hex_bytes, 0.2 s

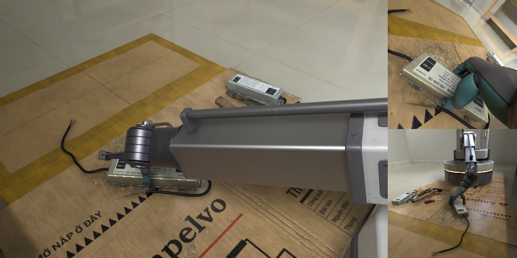R -114 620 510, -5 100 -1, 8 1 100, 62, tips 15 7 123, 20 85 123, 4 84 123, -13 84 120, -28 85 106. Camera 655, 0 68 73, 100 0 0

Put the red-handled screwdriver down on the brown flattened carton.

8038007B78008008007DC8008008008008008008008008008057F17FB7EF7FA801
